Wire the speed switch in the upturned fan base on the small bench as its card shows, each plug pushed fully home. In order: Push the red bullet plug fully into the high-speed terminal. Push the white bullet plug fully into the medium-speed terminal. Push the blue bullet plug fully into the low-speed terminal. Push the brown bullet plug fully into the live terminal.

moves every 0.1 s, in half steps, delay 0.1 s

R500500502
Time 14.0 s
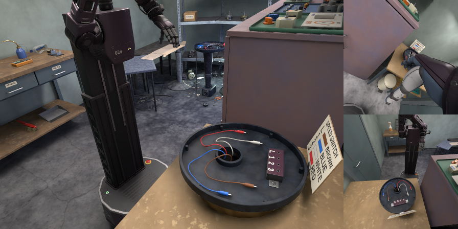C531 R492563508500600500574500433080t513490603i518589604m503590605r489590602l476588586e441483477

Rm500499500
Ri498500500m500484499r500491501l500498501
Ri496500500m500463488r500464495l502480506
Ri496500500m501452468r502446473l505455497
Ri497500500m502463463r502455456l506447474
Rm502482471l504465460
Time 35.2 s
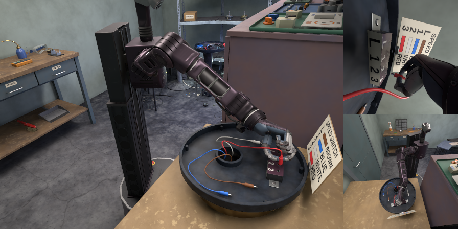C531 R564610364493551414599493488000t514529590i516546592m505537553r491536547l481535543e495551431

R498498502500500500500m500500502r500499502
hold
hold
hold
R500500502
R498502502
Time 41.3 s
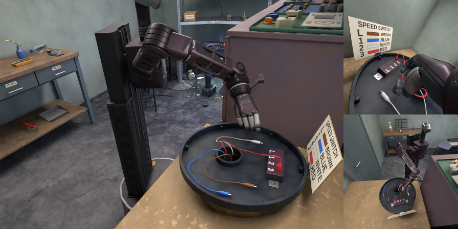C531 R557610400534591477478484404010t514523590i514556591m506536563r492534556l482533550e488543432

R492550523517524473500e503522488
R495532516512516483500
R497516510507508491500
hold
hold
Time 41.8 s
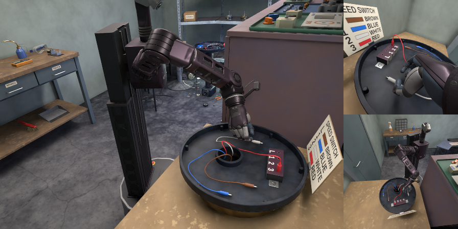C531 R557619404546587481461500408010t514523590i514556591m506536563r492534556l482533550e488547431

hold
R504502500
R510508501498502500500
R516514500498506500500
R518520500498508500500
R512520499
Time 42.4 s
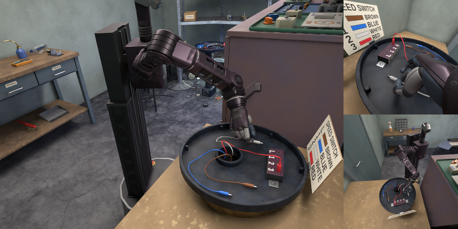C531 R559621404545587479459500409010t514523590i514556591m506536563r492534556l482533550e493548432

R504518500500502500500
R500510502
R498506504
hold
R500500502
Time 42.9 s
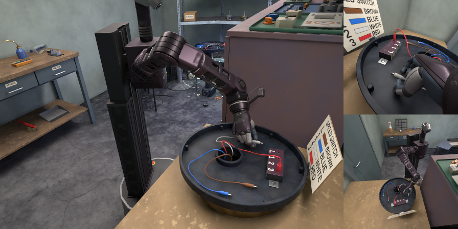C531 R560625404545587478457500409010t515523590i514556591m506536563r492534556l482533550e495550432

hold
Rt500500501
hold
Rt500504500i501495500
hold
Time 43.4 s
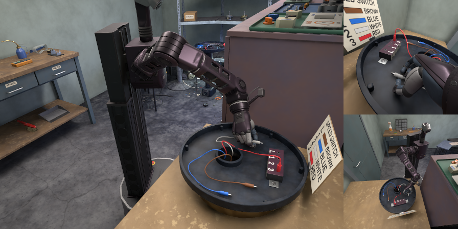C531 R560625404545587479458500409010t515523590i514556591m506536563r492534556l482533550e495550432

Rt500504500
Ri500495500
Rt499502500i500496500
Rt499497500i500496500
Ri500495500
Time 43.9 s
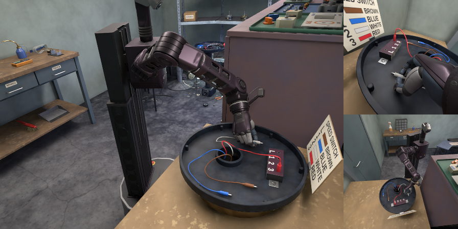C531 R560625404545587479458500409002t515527590i515548592m506536563r492534556l482533550e495550432

Rt500500499i500499500
Rt500505499i501497498m500500498r500500498l500500499
Rt500508497i501496496m500500497l501500498
Ri501495496r500500497
Rt500505499i500496498m500500497l501500498
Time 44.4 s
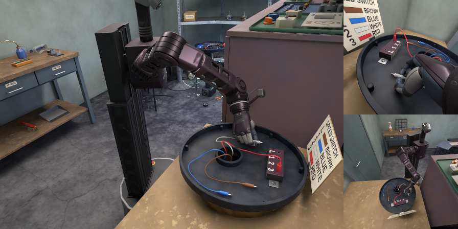C531 R560625404545587479458500409000t515528589i516546590m506536560r492534554l482533548e495550432

Rt500502500i500498500m500500497r500500498l500500498
Rr500500498l500500498
Rm500500497r500500498l500500498
Rr500500498l500501499
R500494502
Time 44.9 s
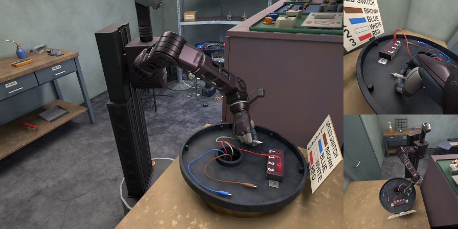C531 R560625404545587479458500409001t515528590i516546591m506536557r492534551l482533546e495550432

R500484502
R500468500498496504500t501503499i501496498m500501500r500501499l500501499
R501452494493490511500
R504438482484476525500
R506434474476464538500
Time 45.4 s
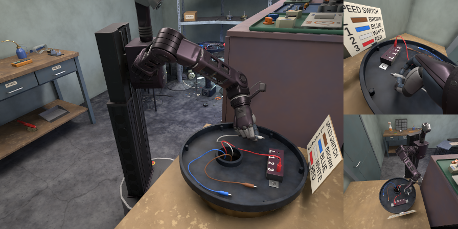C531 R560616402540589477465492407001t515528590i516546591m506537556r492535550l482535545e493545434

R509438469472458546500t500504499
R509446467471458548500t500505498i500496498m500500499
R507458467472458546500t500506498i500495498m500500498r499501499l500500499e494496499
R507470465472456546500i501494497r500501498e493506491
R505482464472456546500t501507497m500501498e491512487
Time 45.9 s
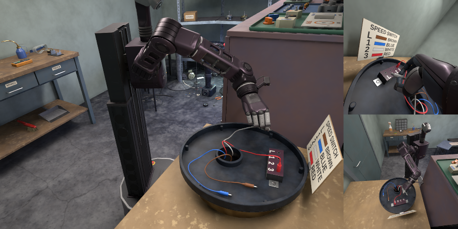C531 R562605394516593466505465406001t515528590i516546592m506537555r492535549l482535544e493541437

R505486464471456548500t501508496i502493496r500501498e493512489
R505488466472456546500l500501499e495506493
R505490466472456546500i501492496e500502498
R505492468470456545500
R505496466470456545500
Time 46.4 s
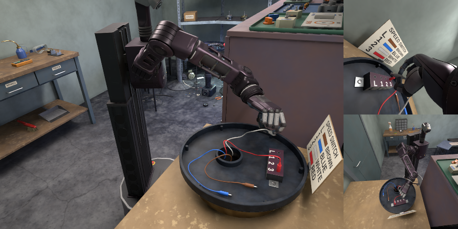C531 R563602382495582443559457432001t515529590i516546592m506538553r492536547l481536543e492542435

R503498466472456546500
R503502468472456546500e491514487
R505508470472458546500e491518485
R505518470472458546500
R506530476474462542500
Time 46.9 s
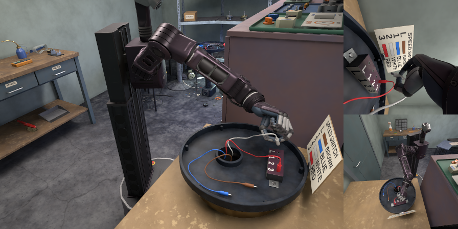C531 R564602374491564424590473466001t515529590i516545592m506538553r492536547l481536543e492544434

R507540487479466534500
R505538492486476525500t501507497i502493496
R502526496491484515500t500505498i501495497
R500512500495492508500t500504499i500496498m500499501r500499501l501499501
hold
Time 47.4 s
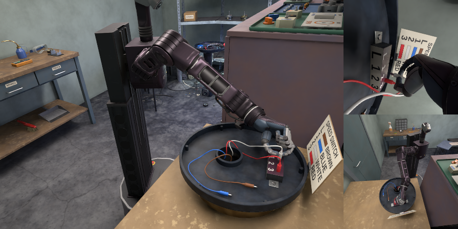C531 R566610370496550414599493491001t515528590i516546592m506538553r492536547l482535543e495549432

Rm500499502r500499502
Rl500500501
R500498502
hold
R500500502500500502500e498506496
R500504504501500506500e500506496
R500508504501500508500e504508498
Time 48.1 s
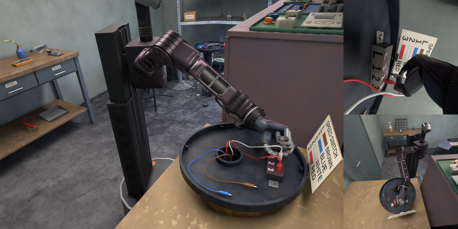C531 R566610370496550414599493492000t515528591i516546592m506537555r492535549l482535544e495549432

R500510504e506508499
R500508502500500502500e504508498
R500506502e502508496
R498508502
R498506502
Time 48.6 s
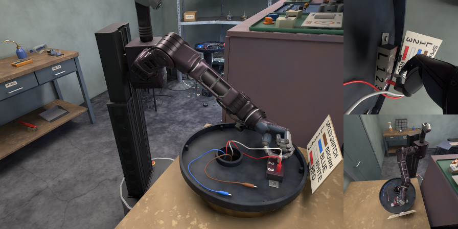C531 R566613370494551414600497491000t515528591i516546592m506537555r492535549l482535544e495551432

R498506502
hold
Rt501506498
Rt501506497i501494497m500500499r500500499
Rt501507497i501493496r500501499l500500499
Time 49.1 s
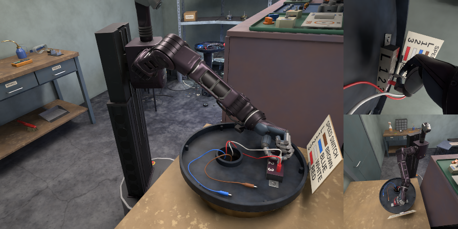C531 R566614370494551414600497491000t514528591i516546592m506537555r492535549l482535544e495551431

Rt501508497m500501498
Rt502511495i502490494m500501499
Rt503518489i504483487m499500500
Rt505525482i506477480m500500501
Ri506477479m499500500
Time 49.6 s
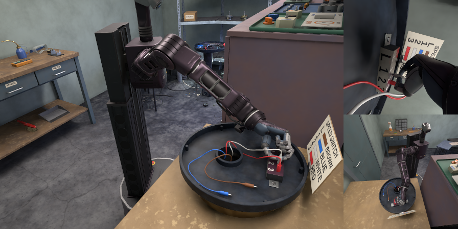C531 R566614370494551414600497491000t514529591i516546592m506538553r492536548l482535543e495551431

R498502502m500500499r500500499
R498506504t504526481
R496508504i506476479
R496510504
R496512502
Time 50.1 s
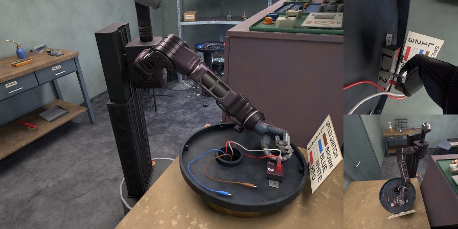C531 R566615370494550414600497491000t514530591i515546593m505537553r492536547l482535543e495552431

R498514502i507475477
R498516502
R498516502
R498518500502500502500
R498518500
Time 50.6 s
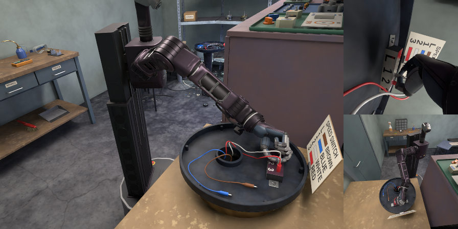C531 R565616371494550414600496491000t513531591i515547593m505537553r492536547l482535543e495553430

R498520500
hold
hold
hold
R498510500t507522486i506476482
R500504502t504506504i501492501m500499504r500500502l501499502
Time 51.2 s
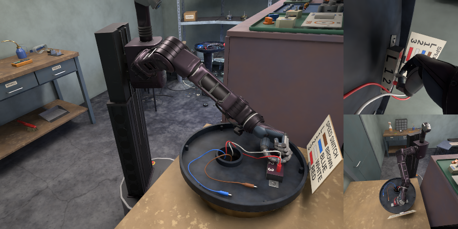C531 R565616371494550414600497491000t511531590i515547593m505537553r492536547l482535543e496554430

R500500502t502481513i498522512m500501506r500497505l501498505
Rt500468512i497531510m500499509r500498505l500499504
R500500502t500463508i498536506m500500506r500499503
R501494514t500475502i499521500m500499504r500500502l500500501
R501482528500502498500t502486499i500507500r500500502l500500501
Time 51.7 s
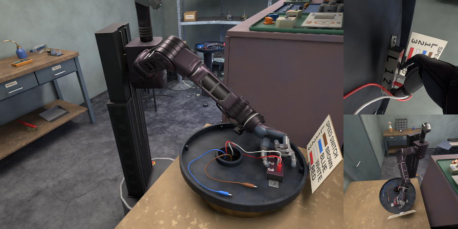C531 R566616371494551414600498491049t512497604i512581605m505537562r492534552l482533548e496552431

R501470536503506494500t500499499
R495442534512518481500t500503500i500498500r500500502l500500501
R487418527521532468500r500500502l500500501
R477422512528540462500
R468444499530542461500l501500501
